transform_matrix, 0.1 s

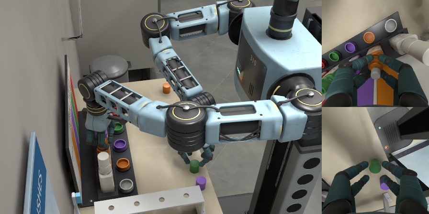R 262 36 858, 0 0 -100, -92 40 0, 28, tips 18 -22 131, 19 22 131, -19 22 131, -19 -22 131. L 551 -7 937, 0 -1 -100, 44 90 -1, 8, tips 19 13 129, 19 -11 129, -19 -10 128, -19 11 128. Base. Camera 510 823 1789, -13 -74 -66, -99 17 0
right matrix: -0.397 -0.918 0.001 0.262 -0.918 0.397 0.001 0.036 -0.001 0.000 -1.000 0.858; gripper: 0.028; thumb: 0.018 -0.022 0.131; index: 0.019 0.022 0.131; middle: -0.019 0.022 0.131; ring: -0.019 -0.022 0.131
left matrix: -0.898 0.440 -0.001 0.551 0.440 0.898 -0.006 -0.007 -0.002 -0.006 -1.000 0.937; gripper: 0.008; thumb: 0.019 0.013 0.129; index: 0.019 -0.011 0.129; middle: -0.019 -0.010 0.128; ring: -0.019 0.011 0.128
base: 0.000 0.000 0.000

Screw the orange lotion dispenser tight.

right matrix: -0.397 -0.918 0.001 0.262 -0.918 0.397 0.000 0.037 0.000 -0.001 -1.000 0.858; index: 0.019 0.021 0.131
left matrix: -0.513 0.858 -0.005 0.551 0.858 0.513 -0.004 -0.007 -0.001 -0.007 -1.000 0.936; gripper: 0.000; thumb: 0.019 0.010 0.127; index: 0.019 -0.004 0.125; middle: -0.019 -0.004 0.125; ring: -0.019 0.004 0.125
